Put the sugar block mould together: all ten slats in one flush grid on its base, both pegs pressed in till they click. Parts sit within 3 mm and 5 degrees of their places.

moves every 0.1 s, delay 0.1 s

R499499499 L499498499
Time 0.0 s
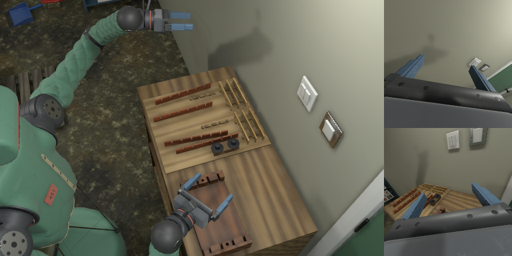C554 R517747377563512577577493437110e450848279 L498705516600508505508466406110e382783583

R499498499
R499497499 L498499499
R499496499
R499495499e499497501 Le502503498
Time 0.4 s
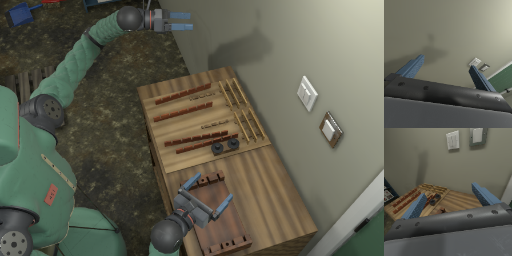C554 R517747377563512577577493437110e451847280 L498705516600508505508466406110e382783583

R499494498e498496501
R498492498e498495501 Le502504497
R498492499e499494502 Le502504497
R499490499e500492502 Le502503497
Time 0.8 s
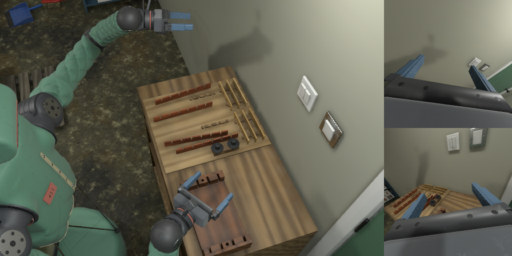C554 R517744377563512577577493437110e450846279 L498705516600508505508466406110e383784583

R499489499e500491501 Le502504497
R499488499e500490501 Le502505496
R499487499e500489501 Le501505496
R499486499e500488502 Le501504495
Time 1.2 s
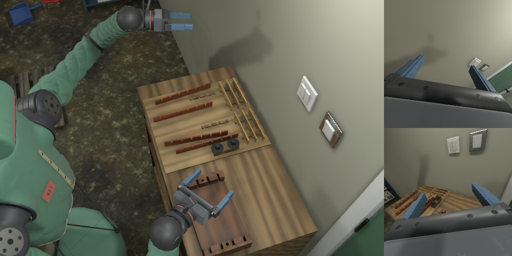C554 R517740377563512577577493437110e451841279 L498705516600508505508466406110e383786581

R499485499e500487502 Le500505495
R499483499e499486502 Le500505494
R499483498e499485501 Le499505493
R499482498e499484501 Le499504493
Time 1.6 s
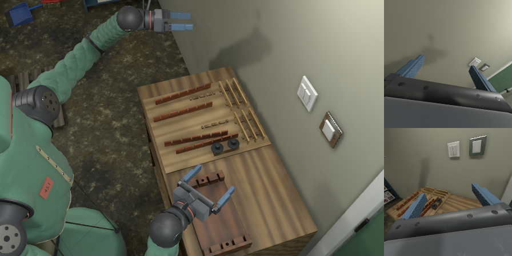C554 R517734377563512577577493437110e451835280 L498705516600508505508466406110e383787579

R498482499e500484501 Le498504493
R498480499e500483502 L499499499e497504492
R499479499e500482502 Le496503491
R499479499e500481501 Le496503491
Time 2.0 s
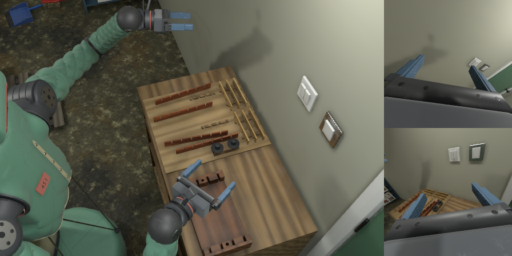C554 R517726377563512577577493437110e451828279 L498705516600508505508466406110e382789576

R499478499e500480501 Le495502491
R499477499e500479502 Le494502490
R499476499e500479502 Le493501489
R499476498e500479502 Le493501489
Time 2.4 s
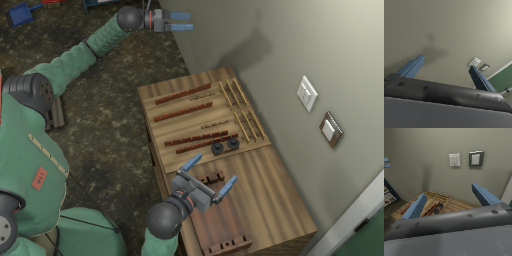C554 R517717377563512577577493437110e451819279 L498705516600508505508466406110e379790572

R499476498e501479501 Le492500489
R499476499e502478501 Le492499489
R498475499e502478502 Le491499489
R498475499e502478502 Le491498489
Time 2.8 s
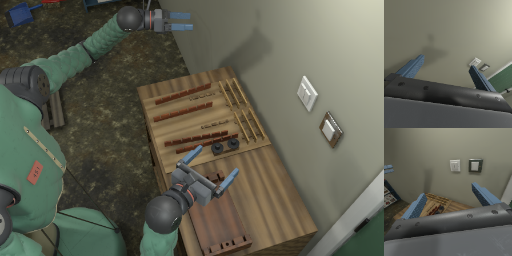C554 R517707377563512577577493437110e451809279 L498705516600508505508466406110e375790568

R499474499e502478502 Le491497489
R499476499e501479502 Le490497489
R499477498e500479502 Le490496488
R499477498e500479501 Le490496488
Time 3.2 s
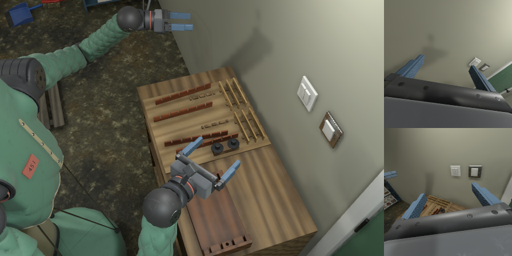C554 R517697377563512577577493437110e452799280 L498705516600508505508466406110e370789563

R499478499e499480501 Le490496488
R498477499e500479502 Le489494488
R498477499e500480502 Le489494488
R499477499e500480501 Le490493488
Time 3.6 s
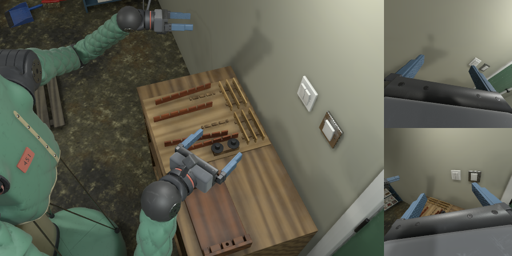C554 R517687377563512577577493437110e452790280 L498705516600508505508466406110e365787558

R499478499e500480501 Le490493488
R499478498e500480501 Le490492489
R499478498e500481502 Le490492489
R499479499e499481502 Le490491489
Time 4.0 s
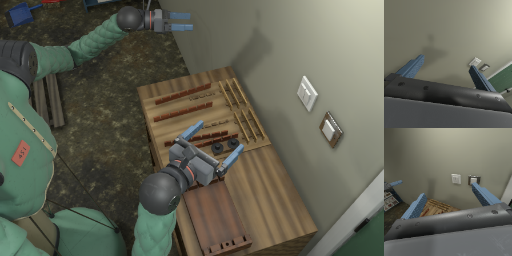C554 R517677377563512577577493437110e452779280 L498705516600508505508466406110e357783551

R498478499e499481501 Le490491488
R498477498e499480501 Le490490488
R498478498e499480501 Le490490488
R499480499e499481501 Le491490488
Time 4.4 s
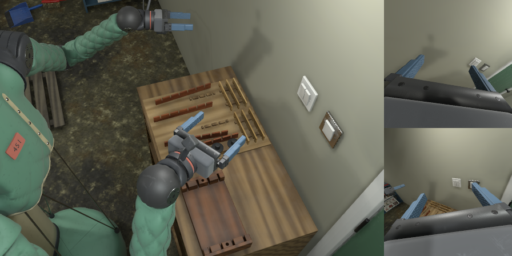C554 R517669377563512577577493437110e452772280 L498705516600508505508467406110e353780547

R499480499e499481501 Le491489489
R499481499e498482501 Le492489489
R499481499e498483501 Le492489489
R499481498e498483502 Le493488490
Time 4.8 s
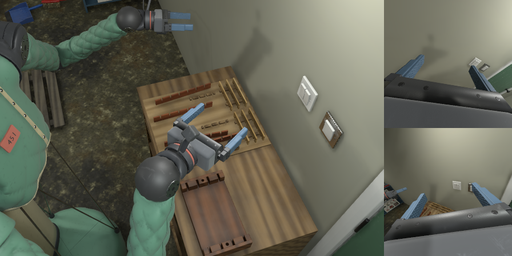C554 R517662377563512577577493437110e451764279 L498705516600508505508466406110e347776542

R498483498e498485502 Le494489491
R498485499e499487501 L498498499e496491493
R499485499e500487501 Le497491494
R499486498e500488501 Le498492494
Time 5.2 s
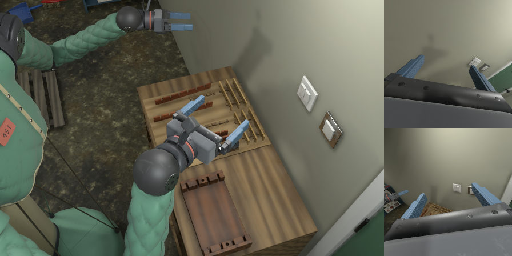C554 R517655377563512577577493437110e450757280 L498705516600508505508466406110e342771538

R499486498e500489501 Le499493495
R498488499e500491501 Le500494496
R498490499e500492502 L499497498e500494497
R498491499e500493501 Le501495497
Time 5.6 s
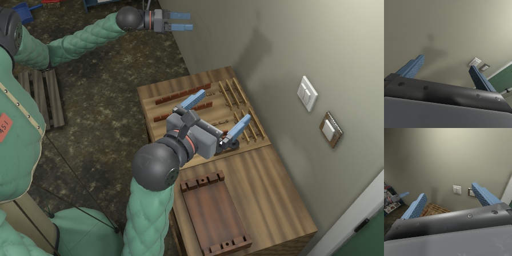C554 R517650377563512577577493437110e450751280 L498705516600508505508466406110e339767535

R499491498e500494501
R499493498e500495501
R499494498e500497501
R498496499e501498501
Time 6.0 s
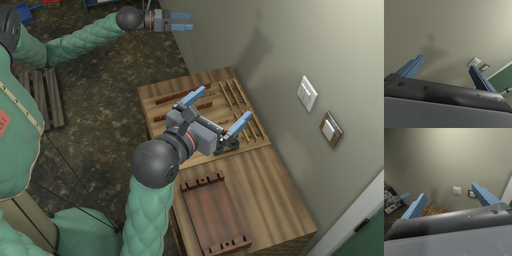C554 R517648377563512577577493437110e450749279 L498705516600508505508466406110e338765534

R498496499e501499501
hold
hold
hold
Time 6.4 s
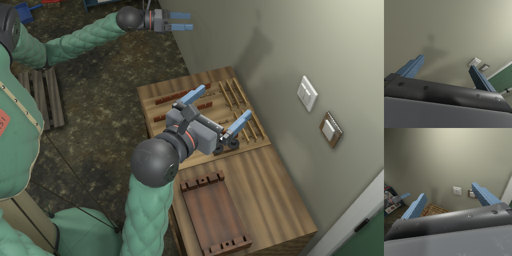C554 R517647377563512577577493437110e450748279 L498705516600508505508466406110e338765534

R506498491
R514498482
R524499471
R531499463
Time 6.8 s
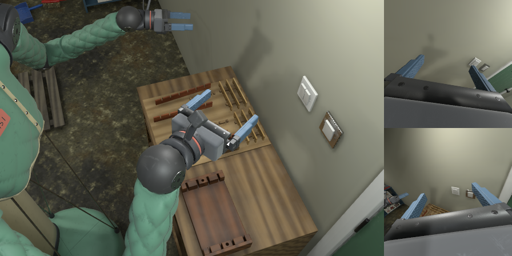C554 R521647372563512577577493437110e450747277 L498705516600508505508466406110e338765534

R535499459
R535498459e497493486
R535498460e499493489
R535498460e501492490
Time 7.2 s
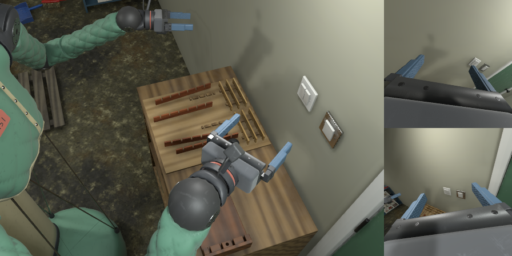C554 R537647355563512577578493437110e447744269 L498704516600508505508466406110e337765534

R535498460
R535498459
R536498458
R534499461
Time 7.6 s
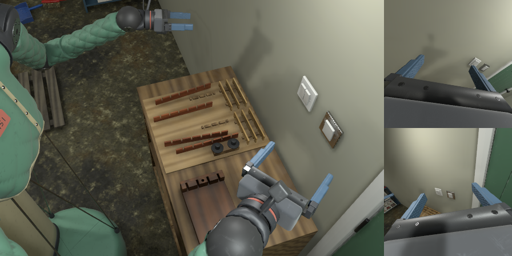C554 R552647338563512577578493437110e448740264 L498705516600508505508466406110e337765534

R530499466e508491499
R525498470e508492502
R516499480
R509498488
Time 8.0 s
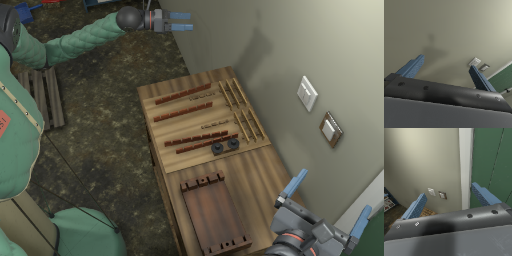C554 R565647324563512577578493437110e450736262 L499704516600508505508466406110e337765534

R503498495
R500498498
hold
hold
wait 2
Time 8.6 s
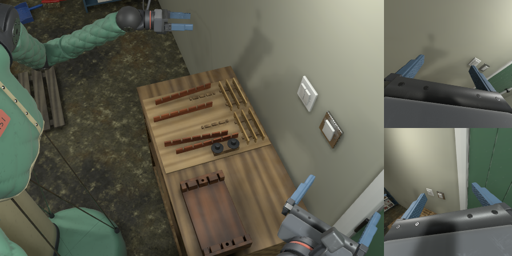C554 R567647322563512577577493437110e450734261 L498705516600508505508466406110e337765534

R498497499
hold
R497497499
hold
hold
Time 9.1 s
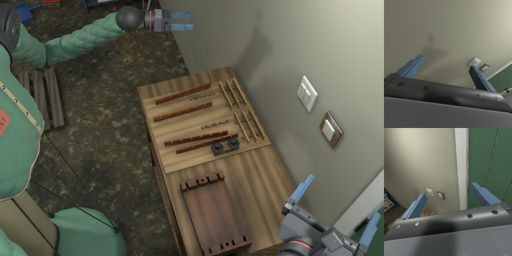C554 R566647322563512577577493437110e450734261 L498704516600508505508466406110e337765534

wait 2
L500499498
L502499495500501500500
L504500491499502501500e512499505
L506501487499502501500e514498507
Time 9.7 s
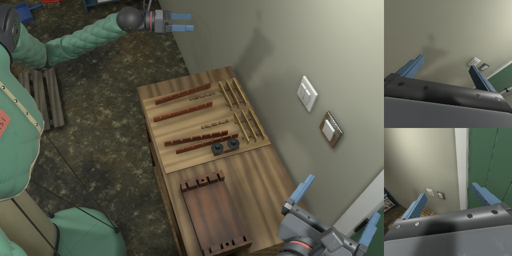C554 R566647322563512577577493437110e450734261 L499705515600509504507466406110e338765534

L508502483499502501500e517498508
L510502480498503501500e519497509
L511503476498504502500e521495510
L512505473498504502500e523494511
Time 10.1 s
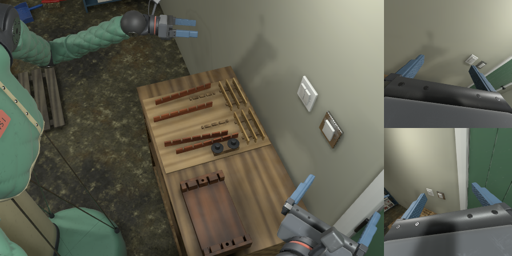C554 R566647322563512577577493437110e451734261 L504706507599511500504464407110e343764536

L512506471498504503500e525493512
L512507469498504503500e527491514
L512508466499505503500e529489515
L512511464499505504500e530487516
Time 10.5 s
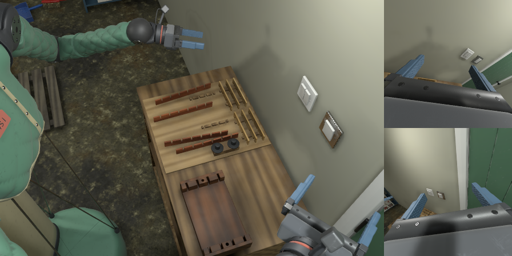C554 R566647322563512577577493437110e451734261 L510710492599515494500462408110e354760542

L511512463499505505500e531485517
L509514463499504505500e531483517
L507516464499504505500e531481518
L505518466500504505500e531479518
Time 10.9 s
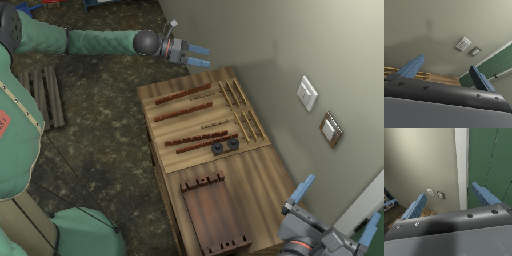C554 R566647322563512577577493437110e450734261 L514716479597521489498461408110e362755547

L503521468500503506500e531478518
L501524471501502506500e530476518
L499525476501502506500e528474518
L497527480502501506500e527472518
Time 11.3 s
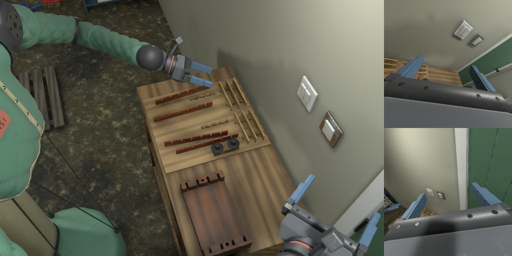C554 R566647322563512577577493437110e450734261 L516727464594530485498461408110e376743557

L494528484502500506500e526472517
L493530488503500506500e525471516
L492531493503500507500e523471515
L492530497503499506500e522472513
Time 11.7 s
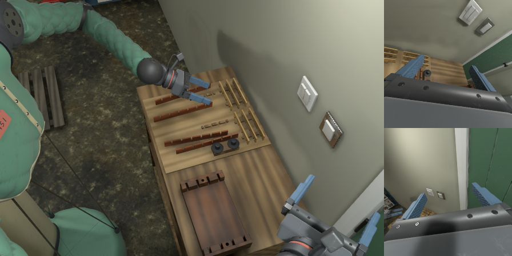C554 R566647322563512577577493437110e450734261 L514739459592537487501464407110e382734562

L491529499504499506500e521475511
L491526501504499506500e520478508
L491525503504499506500e519479506
L492524505504499505500e517480506
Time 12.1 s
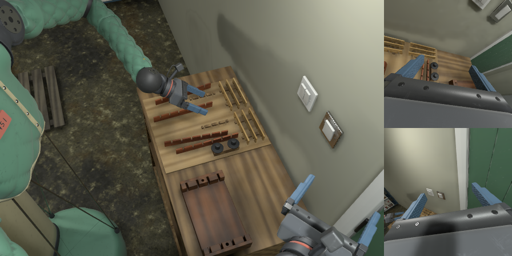C554 R566647322563512577577493437110e450734261 L511751460589546491506470405110e390723568

L491524509504498505500e516480505
L491522511504498505500e514481505
L490521514505497504500e513481505
L490521517505497504500e512480505
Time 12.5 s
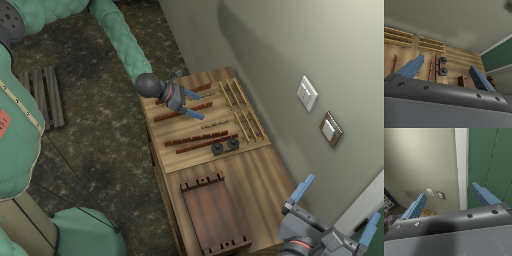C554 R566647322563512577577493437110e450734261 L507762464585552497510477403110e394713571

L490519518505497504500e510482504
L489519521505496504500e509483504
L489517521504496504500e507484504
L489515523504496504500e506484504
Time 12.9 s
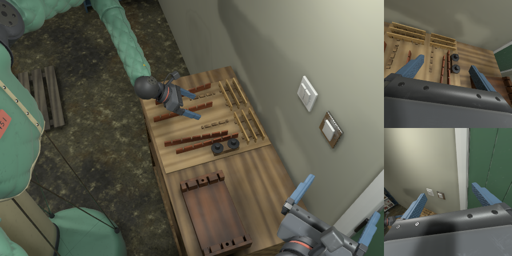C554 R566647322563512577577493437110e450734261 L503771472583556505517484403110e397704574

L488514524504496503500e505484504
L488513522504496502500e504488503
L489511522504496502500e504488502
L489510522504496503500e503488503
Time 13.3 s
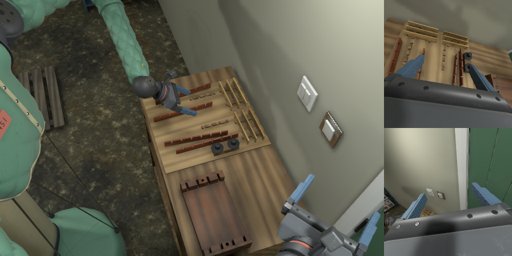C554 R566647322563512577577493437110e450734261 L499778483580559513523491403110e398697576

L490509521503497502500e503489502
L490508519503497502500e503490502
L490506518503497501500e503493500
L491505516503497501500e503493501
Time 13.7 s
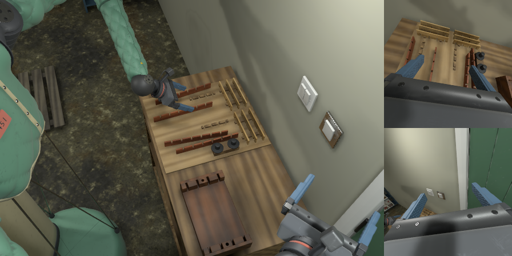C554 R566647322563512577577493437110e450734261 L495782492577560520528496404110e397691578

L492504513502497501500e503495501
L493503511501498501500e503497499
L495502509501498501500e503497500
L495501507e504499498
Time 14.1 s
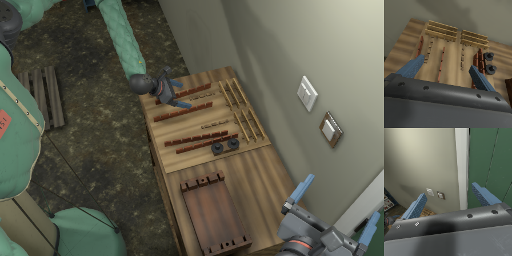C554 R566647322563512577577493437110e450734261 L492784498576561524531499405110e396687579

L497500504501499500500
hold
L499499500
hold
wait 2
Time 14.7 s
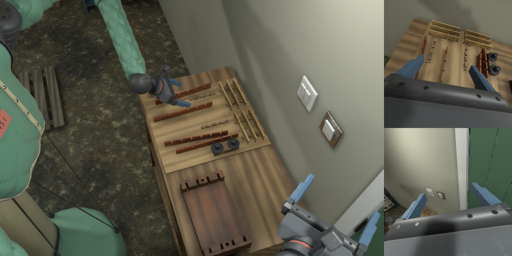C554 R566647322563512577577493437110e450734261 L492785500575561525532500405110e396687579

hold
L498498498
L498497498
L498497498
hold
L499498499
hold
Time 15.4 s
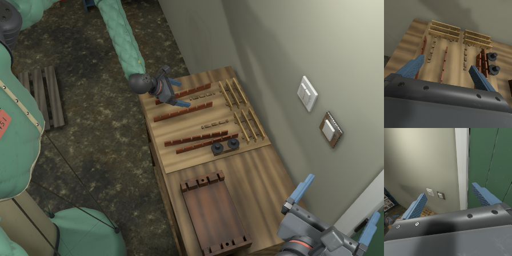C554 R566647322563512577577493437110e450734261 L491785499575561525532500405110e396687580

L499500499500500500460
L499507499500500500460
L499517499501500500460
L499527500501500500460
L498533499500500500460
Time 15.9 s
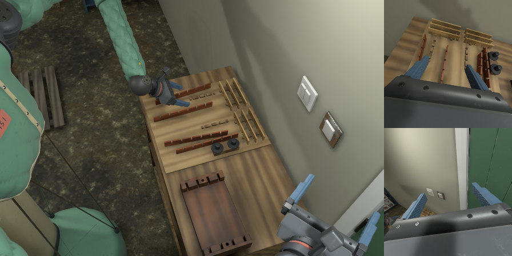C554 R566647322563512577577493437110e450734261 L492790499575560526532500405069e398691578

L499531500500500500466
L498525499e514513492
L498515499
L499508499
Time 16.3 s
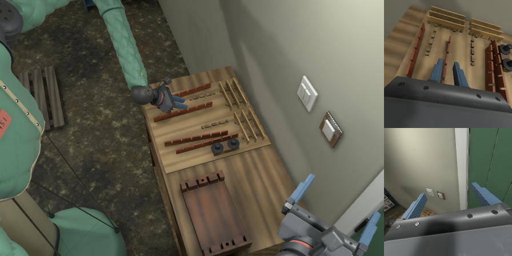C554 R566647322563512577577493437110e450734261 L491803500575561526532500405026e401696575

L499503499
hold
hold
L499506500
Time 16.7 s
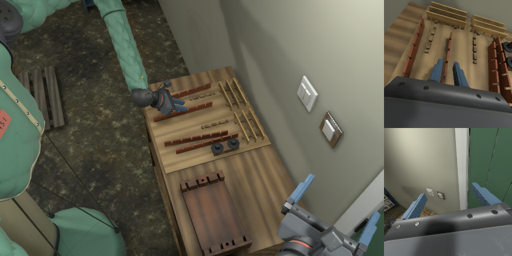C554 R566647322563512577577493437110e450734261 L491804500575561526532500405026e402697575

L500513500
L500513500500499500500
L500509500
L499505499
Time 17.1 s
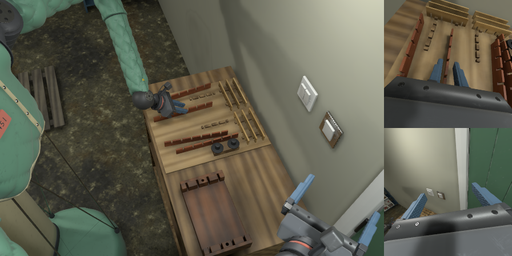C554 R566647322563512577577493437110e450734261 L492809500575561526533500406026e403699574

hold
hold
L499498499500500500474
hold
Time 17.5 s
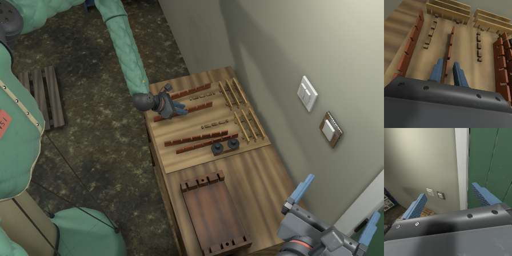C554 R566647322563512577577493437110e450734261 L492811500575561526533500406026e403700573

hold
hold
L499497500
L499488500
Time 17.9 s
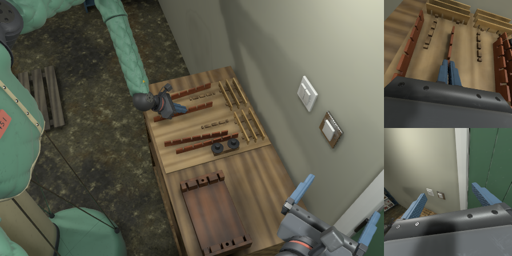C554 R566647322563512577577493437110e450734261 L492811500575561526533500406004e403700573

L499477499
L500463496500501500500
L503453492500503500500e496480507
L509457479500508500500e504484503
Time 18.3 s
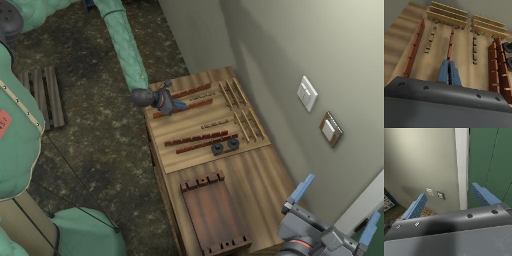C554 R566647322563512577577493437110e450734261 L492802499575561526533500405004e401696576

L514467465500513500500e513492498
L519480455500517500500
L520492452500518500500
L519498452500519500500
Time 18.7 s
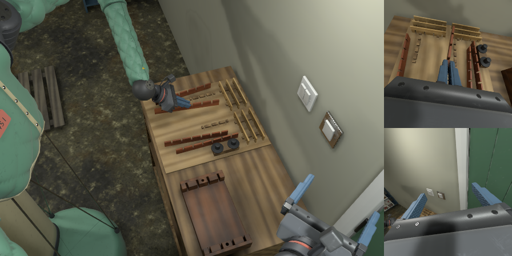C554 R566647322563512577577493437110e450734261 L497788486578561513516500401004e404691576

L519498452500519500500
L518498451499519500500e533505484
L517499451500519500500e535503483
L518498450500519500500e536503481
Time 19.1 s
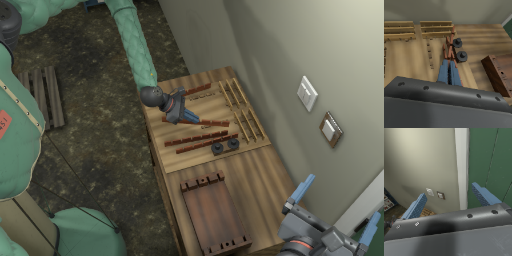C554 R566647322563512577577493437110e450734261 L507788463578561488485500401004e418694569

L518498451500519500500e536502480
L517499452500519501500
L517499452500519501500
L517498453500518501500
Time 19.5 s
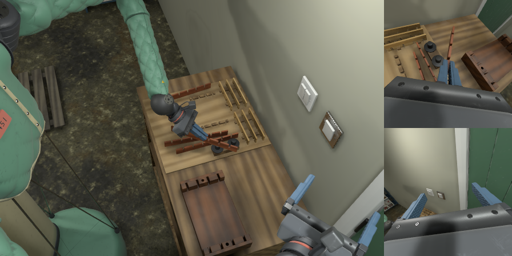C554 R566647322563512577577493437110e450734261 L513788445572562470461500408004e428694563

L516498452500519500500
L516498453500519500500
L516498453500519500500
L516498454500518500500
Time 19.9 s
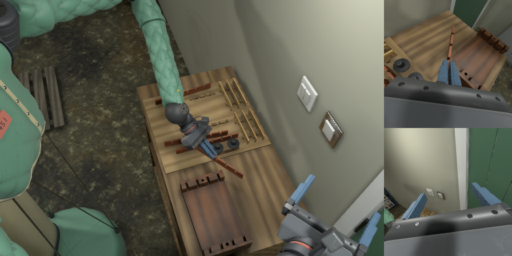C554 R566647322563512577577493437110e450734261 L521788424561562451437500422004e444692552

L516499454501518501500
L516499453501519501500
L515498455501518500500
L514498456500518500500
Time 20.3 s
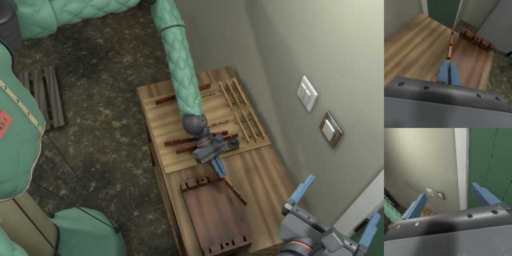C554 R566647321563512577577493437110e450734261 L529788401542563435416500445004e467680531

L514500457500518500500
L512508466500514500500
L507517478501509500500
L502518490500505500500
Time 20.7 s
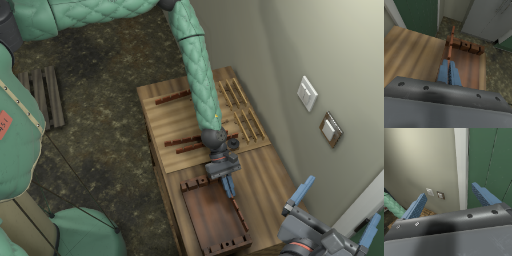C554 R566647321563512577577493437110e450734260 L535791385527563427406500466004e479676513

L500513497
L499506502
hold
hold
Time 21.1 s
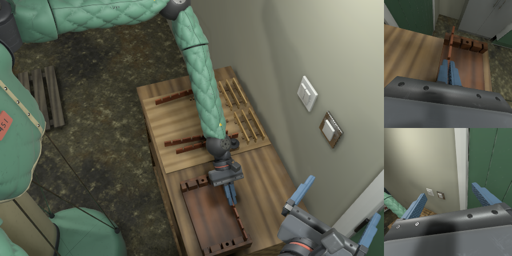C554 R566647322563512577577493437110e450734260 L535796383524563426405500469004e479679511

hold
hold
hold
L499499502
